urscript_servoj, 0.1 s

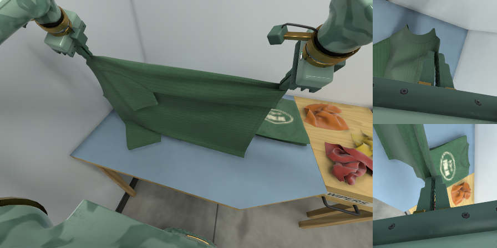R joints 112 36 -85 110 -139 110 -53, 520 -136 1185, 52 -1 -86, 86 1 52, 4. L joints 89 76 -58 101 103 -112 -30, 514 506 1187, 50 26 -83, 86 1 52, 5. Torso joints 356. Base. Head 17 49. Camera 135 23 1390, 63 19 -75, 29 -96 0
servoj([1.9558, 0.6313, -1.4898, 1.9248, -2.4234, 1.9254, -0.9227]) # right
rq_move(246) # right
servoj([1.5493, 1.3189, -1.0164, 1.7583, 1.7999, -1.9621, -0.5189]) # left
rq_move(244) # left
set_torso([0.356])
set_base([0.000, 0.000, 0.0000])
set_head([0.2980, 0.8508])

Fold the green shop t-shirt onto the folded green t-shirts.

servoj([1.9153, 0.6106, -1.5036, 1.8553, -2.4263, 1.8790, -0.9472]) # right
rq_move(255) # right
servoj([1.5230, 1.2642, -1.0280, 1.6897, 1.7487, -1.9345, -0.5466]) # left
rq_move(255) # left
